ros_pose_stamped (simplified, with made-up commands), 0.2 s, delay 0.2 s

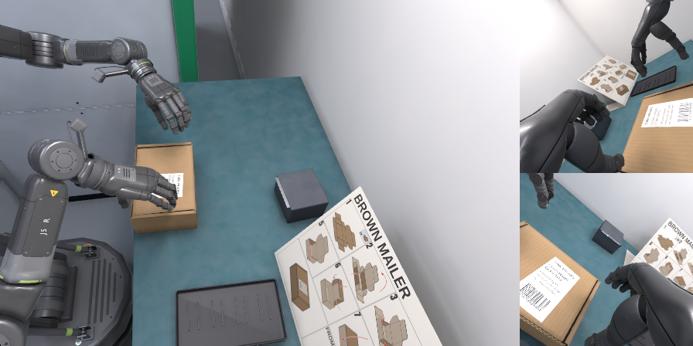R 449 -114 1018, 8 1 -100, 100 3 8, 86, tips 15 -4 125, 21 97 126, 4 98 126, -13 98 122, -27 95 107. L 512 97 1029, 27 -45 -85, -43 74 -53, 60, tips 15 -9 124, 21 -84 125, 4 -84 125, -12 -85 122, -28 -87 109. Base. Camera 549 -560 1671, 20 58 -79, 97 -21 9
right_pose: {position: {x: 0.4495, y: -0.1142, z: 1.0179}, orientation: {x: 0.695, y: 0.718, z: 0.033, w: 0.025}}
right_gripper: {position: 0.0862}
right_thumb: {thumb_x: 0.0148, thumb_y: -0.0036, thumb_z: 0.1246}
right_index: {index_x: 0.0211, index_y: 0.0975, index_z: 0.1256}
right_middle: {middle_x: 0.0043, middle_y: 0.0977, middle_z: 0.1256}
right_ring: {ring_x: -0.0125, ring_y: 0.0981, ring_z: 0.1218}
right_little: {little_x: -0.0273, little_y: 0.0955, little_z: 0.1067}
left_pose: {position: {x: 0.5119, y: 0.0969, z: 1.0290}, orientation: {x: -0.250, y: 0.929, z: -0.264, w: 0.072}}
left_gripper: {position: 0.0604}
left_thumb: {thumb_x: 0.0149, thumb_y: -0.0088, thumb_z: 0.1240}
left_index: {index_x: 0.0208, index_y: -0.0840, index_z: 0.1251}
left_middle: {middle_x: 0.0044, middle_y: -0.0844, middle_z: 0.1253}
left_ring: {ring_x: -0.0125, ring_y: -0.0845, ring_z: 0.1216}
left_little: {little_x: -0.0275, little_y: -0.0869, little_z: 0.1093}
base: {forward: 0.0000, left: 0.0000, turn_left: 0.000}

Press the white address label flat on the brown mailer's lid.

right_pose: {position: {x: 0.4325, y: -0.1654, z: 1.0296}, orientation: {x: 0.674, y: 0.736, z: 0.048, w: 0.038}}
right_gripper: {position: 0.0864}
right_thumb: {thumb_x: 0.0148, thumb_y: -0.0037, thumb_z: 0.1246}
right_index: {index_x: 0.0213, index_y: 0.0981, index_z: 0.1254}
right_ring: {ring_x: -0.0125, ring_y: 0.0983, ring_z: 0.1218}
right_little: {little_x: -0.0281, little_y: 0.0984, little_z: 0.1052}
left_pose: {position: {x: 0.5118, y: 0.0960, z: 1.0293}, orientation: {x: -0.251, y: 0.929, z: -0.264, w: 0.072}}
left_gripper: {position: 0.0603}
left_thumb: {thumb_x: 0.0148, thumb_y: -0.0091, thumb_z: 0.1240}
left_index: {index_x: 0.0208, index_y: -0.0841, index_z: 0.1251}
left_middle: {middle_x: 0.0044, middle_y: -0.0841, middle_z: 0.1253}
left_ring: {ring_x: -0.0124, ring_y: -0.0847, ring_z: 0.1216}
left_little: {little_x: -0.0274, little_y: -0.0864, little_z: 0.1093}
